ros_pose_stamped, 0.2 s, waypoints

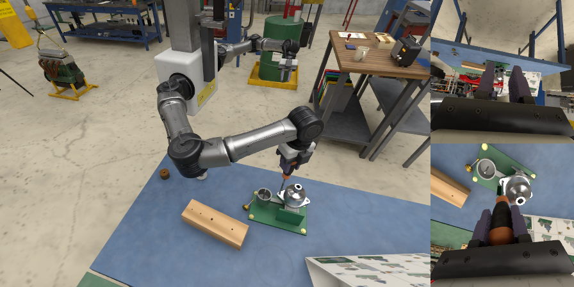R 562 -350 277, 0 0 -100, 71 70 0, 29. L 434 311 257, 9 -57 -82, 99 17 -1, 26. Base. Camera 526 -836 787, -31 65 -69, 91 41 -2
right_pose: {position: {x: 0.5619, y: -0.3499, z: 0.2767}, orientation: {x: -0.386, y: -0.922, z: 0.000, w: 0.002}}
right_gripper: {position: 0.0288}
left_pose: {position: {x: 0.4336, y: 0.3111, z: 0.2572}, orientation: {x: 0.612, y: 0.730, z: -0.197, w: 0.229}}
left_gripper: {position: 0.0259}
base: {forward: 0.0000, left: 0.0000, turn_left: 0.000}

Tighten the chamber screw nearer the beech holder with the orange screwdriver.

right_pose: {position: {x: 0.5619, y: -0.3499, z: 0.2737}, orientation: {x: -0.598, y: -0.801, z: -0.001, w: 0.002}}
right_gripper: {position: 0.0000}
left_pose: {position: {x: 0.4333, y: 0.3114, z: 0.2574}, orientation: {x: 0.612, y: 0.730, z: -0.198, w: 0.230}}
